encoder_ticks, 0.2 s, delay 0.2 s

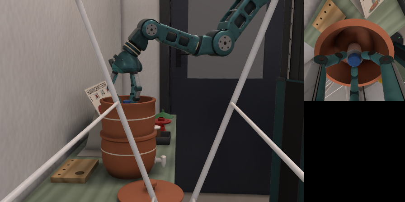R joints -2 32 76 -7 -68 -171, 621 2 250, 0 0 -100, -99 13 0, 42, tips 0 -30 153, 25 14 152, -25 15 153. Torso joints 831. Base. Camera 857 1001 418, -30 -94 -17, -95 31 -1
2030,2412,2907,1974,1275,106,42,0,-30,153,25,14,152,-25,15,153,831,0,0,2048

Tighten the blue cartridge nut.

2031,2411,2910,1976,1273,105,36,0,-26,153,22,13,152,-21,12,153,831,0,0,2048
